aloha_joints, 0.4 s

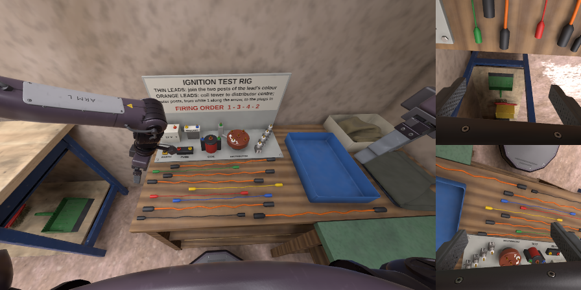R joints 30 136 0 123 -81 63 101, 300 -339 422, 6 23 -97, -34 92 20, 110. L joints 121 27 -136 105 -77 9 -116, 469 275 157, 2 42 -91, -100 5 0, 110. Torso joints 737. Base. Head -3 48. Camera 133 -5 646, 67 -4 -75, -6 -100 0
[2.114, 0.474, -2.381, 1.838, -1.347, 0.157, -2.018, 1.00, 0.522, 2.366, -0.002, 2.153, -1.411, 1.098, 1.770, 1.00, 0.737, 0.000, 0.000, 0.000, -0.058, 0.839]

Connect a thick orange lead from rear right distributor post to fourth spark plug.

[2.115, 0.473, -2.381, 1.837, -1.348, 0.158, -2.019, 1.00, 0.704, 2.161, -0.226, 2.149, -1.365, 1.072, 1.387, 1.00, 0.736, 0.000, 0.000, 0.000, -0.059, 0.839]
